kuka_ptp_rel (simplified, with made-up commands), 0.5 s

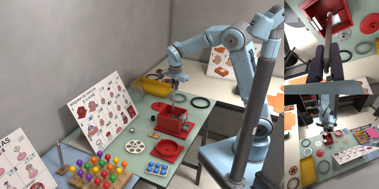R joints -52 17 -28 108 -8 67 69, 438 222 261, -1 1 -100, 92 39 0, 13. Torso joints 509. Base. Camera -616 843 918, 80 -33 -50, -38 -92 0

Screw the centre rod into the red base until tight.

PTP_REL {A1 -9.24, A2 1.55, A3 -12.47, A4 0.76, A5 4.22, A6 0.47, A7 53.33}
GRIP(0.0)
